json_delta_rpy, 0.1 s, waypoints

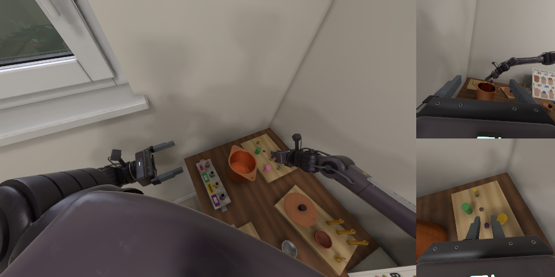R 600 -136 87, 54 36 -76, 56 -83 0, 24. L 291 230 285, 73 -69 4, -69 -72 11, 110. Base. Camera 121 30 697, 55 25 -80, 41 -91 0

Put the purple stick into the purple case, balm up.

{"right": {"position": {"x": -0.5, "y": 0.7, "z": -24.6}}, "left": {"position": {"x": 0.0, "y": 0.9, "z": -0.2}, "rotation": {"roll": 0.3, "pitch": 0.1, "yaw": 0.2}}, "base": {"forward": 0.2, "left": 0.1, "turn_left": 0.0}}
